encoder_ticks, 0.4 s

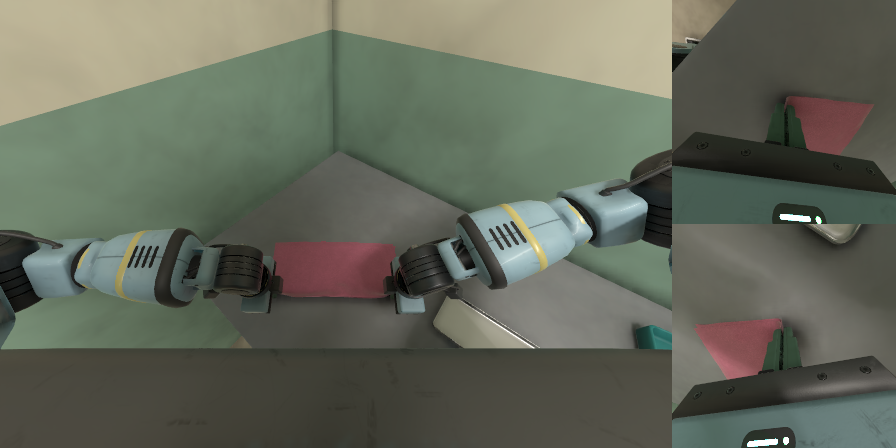R joints 111 33 -127 126 56 -63 14, 366 -148 24, 19 1 -98, -98 0 -19, 2. L joints 88 43 -101 127 50 -79 -1, 368 161 24, 20 0 -98, 98 0 20, 2. Torso joints 461. Base. Head 0 52. Camera 155 0 571, 62 0 -78, 0 -100 0
3314,2422,604,3481,2680,1337,2211,2,3054,2542,898,3488,2618,1151,2040,2,461,0,0,2048,2048,2636

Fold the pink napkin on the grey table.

3309,2422,602,3482,2674,1335,2215,24,3050,2543,896,3489,2615,1151,2042,24,461,0,0,2048,2047,2636
